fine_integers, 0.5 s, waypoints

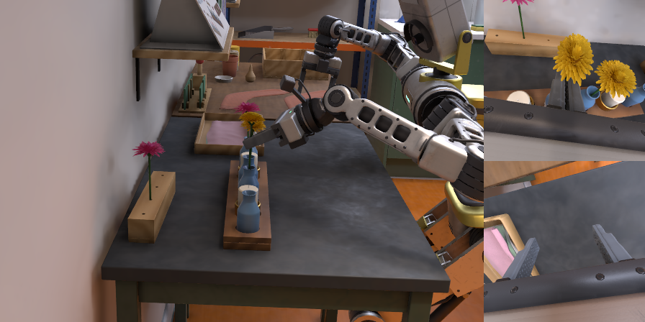R 352 -325 912, 17 2 -98, -98 -11 -17, 80. L 473 359 958, 86 -13 -49, -14 -99 1, 2. Base. Camera 346 1585 1352, 11 -94 -33, -99 -13 3
35172,-32502,91226,-22439,20048,-1774,8013,47296,35941,95766,26447,-1856,15366,208,0,0,0

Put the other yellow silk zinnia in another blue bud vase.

35183,-32436,91209,-22439,20048,-1774,8013,47296,35941,92766,26443,-1854,15358,471,-2,3,0
